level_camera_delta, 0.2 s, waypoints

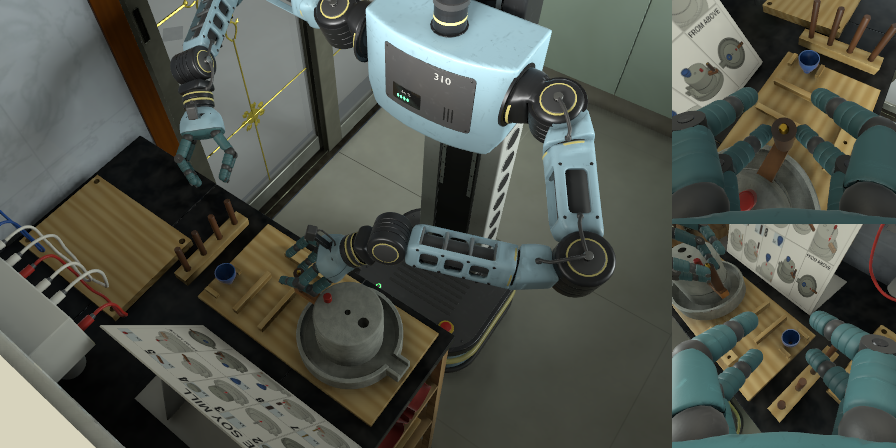R -319 956 773, 11 53 -84, -99 0 -13, 41, tips 19 -28 131, 19 29 132, -19 28 131, -19 -28 131. L -153 1028 597, -80 60 10, 15 3 99, 42, tips 19 29 131, 19 -29 131, -19 -17 131, -19 18 131. Base. Camera 1996, -6 83 56, 100 8 0

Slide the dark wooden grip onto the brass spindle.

R500500500500500499501t500500500i500500500m500500500r500500500 L500493500500500500524t500512500i500488500m500476499r500523500 B500501500
